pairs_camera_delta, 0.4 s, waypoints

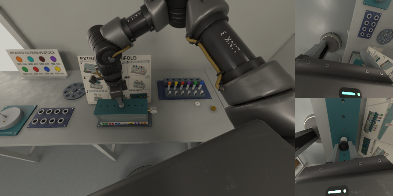R -134 9 556, 0 62 79, -23 -77 60, 28. L -525 56 263, 1 62 79, 3 -78 62, 110. Base. Head -21 52. Camera 622, 0 -62 -79

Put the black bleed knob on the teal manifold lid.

R: position x=+0 y=+7 z=+9 rotation rx=+0.0 ry=+3.1 rz=+4.0 grip=-28 | L: position x=+0 y=+0 z=+0 | base forward=+0 left=+0 turn_left=+0.0 | head pan=+0.1 tilt=+0.0
